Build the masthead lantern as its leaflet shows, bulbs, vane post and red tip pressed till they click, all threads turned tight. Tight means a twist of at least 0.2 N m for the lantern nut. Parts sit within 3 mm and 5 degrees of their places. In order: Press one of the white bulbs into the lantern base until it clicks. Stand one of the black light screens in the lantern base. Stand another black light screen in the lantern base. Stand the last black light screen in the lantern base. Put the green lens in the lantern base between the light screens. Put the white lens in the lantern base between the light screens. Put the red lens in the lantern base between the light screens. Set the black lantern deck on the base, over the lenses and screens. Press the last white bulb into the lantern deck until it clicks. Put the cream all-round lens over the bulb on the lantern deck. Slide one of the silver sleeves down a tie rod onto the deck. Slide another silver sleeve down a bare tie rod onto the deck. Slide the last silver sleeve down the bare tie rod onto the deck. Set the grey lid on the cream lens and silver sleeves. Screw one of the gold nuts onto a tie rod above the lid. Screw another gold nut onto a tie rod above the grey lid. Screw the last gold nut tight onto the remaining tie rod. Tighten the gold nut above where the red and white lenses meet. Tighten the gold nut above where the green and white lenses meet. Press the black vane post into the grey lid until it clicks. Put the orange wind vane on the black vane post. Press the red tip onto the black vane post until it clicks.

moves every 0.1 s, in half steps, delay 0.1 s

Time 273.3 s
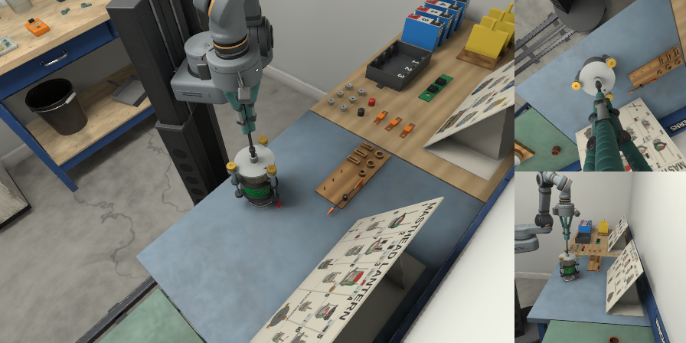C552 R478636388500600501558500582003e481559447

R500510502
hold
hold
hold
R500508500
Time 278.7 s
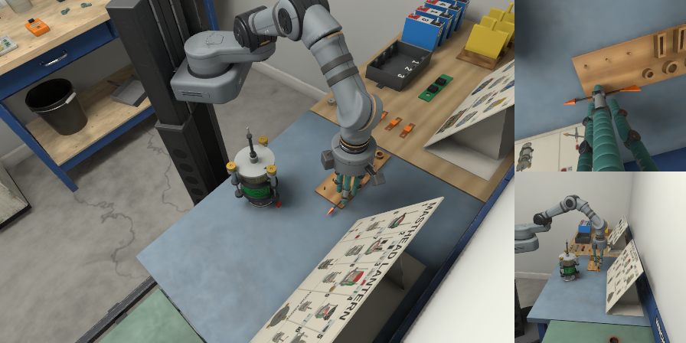C552 R536697378500600501531500595031e514592422

R500518502
hold
hold
R500502500500500500469
hold
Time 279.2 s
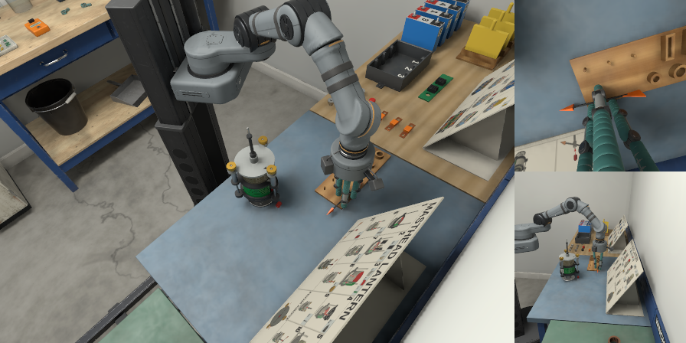C552 R536700378500600500531500595031e514594421

hold
hold
hold
hold
hold
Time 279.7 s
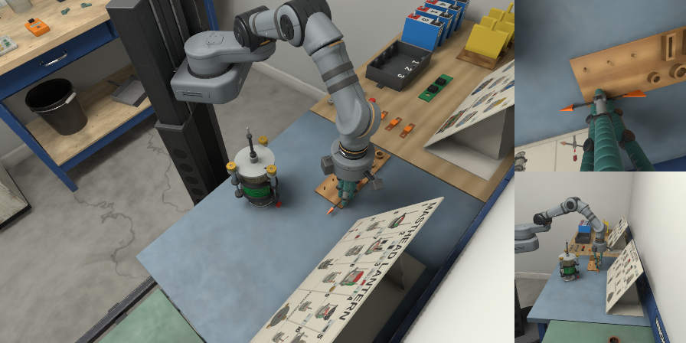C552 R536701378499600500531500595015e514594421

hold
hold
hold
R500480500
R500458500
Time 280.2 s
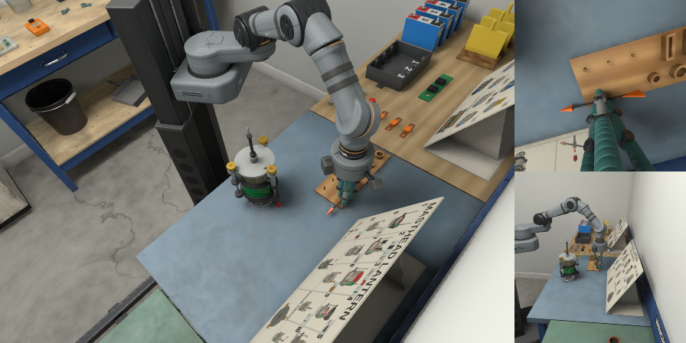C552 R536701378500600500531500595014e514594421

R494434502
R486416502
R474404503
R462402507502498500500
R446406508
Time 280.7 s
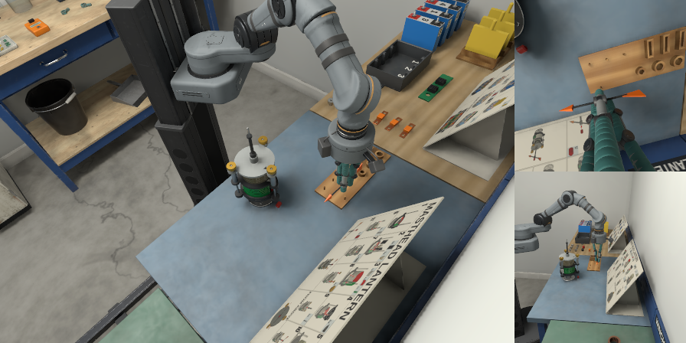C552 R534682379500600500531500595014e510583426

R436412508502498502500
R428420510502498502500
R422426512
R418428512502498502500
R416430512
